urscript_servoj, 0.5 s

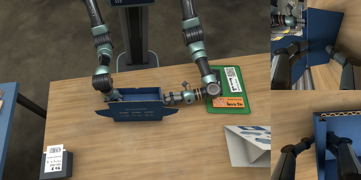R joints 34 -12 78 -5 -111 -83, 575 -132 23, 1 9 -100, 4 100 9, 3, tips 0 -9 143, 12 12 144, -12 12 144. L joints 38 12 47 84 -94 -95, 605 132 64, 5 -96 -27, -2 27 -96, 41, tips 0 33 146, 12 -25 146, -12 -26 146. Torso joints 661. Base. Camera 952 7 922, -44 -3 -90, 5 100 -5
servoj([0.5903, -0.2048, 1.3572, -0.0886, -1.9365, -1.4536]) # right
rq_move(248) # right
set_thumb([0.000, -0.009, 0.143]) # right
set_index([0.012, 0.012, 0.144]) # right
set_middle([-0.012, 0.012, 0.144]) # right
servoj([0.6585, 0.2158, 0.8239, 1.4578, -1.6394, -1.6620]) # left
rq_move(171) # left
set_thumb([0.000, 0.033, 0.146]) # left
set_index([0.012, -0.025, 0.146]) # left
set_middle([-0.012, -0.026, 0.146]) # left
set_torso([0.661])
set_base([0.000, 0.000, 0.0000])

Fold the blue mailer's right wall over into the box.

servoj([0.5447, -0.1975, 1.4773, -0.0451, -1.9449, -1.4636]) # right
rq_move(219) # right
set_thumb([0.000, -0.020, 0.144]) # right
set_index([0.012, 0.021, 0.145]) # right
set_middle([-0.012, 0.021, 0.145]) # right
servoj([0.6036, 0.3293, 0.9922, 1.5324, -1.6969, -1.4466]) # left
rq_move(107) # left
set_thumb([0.000, 0.046, 0.145]) # left
set_index([0.012, -0.044, 0.146]) # left
set_middle([-0.012, -0.044, 0.147]) # left
set_base([0.000, 0.000, 0.0005])
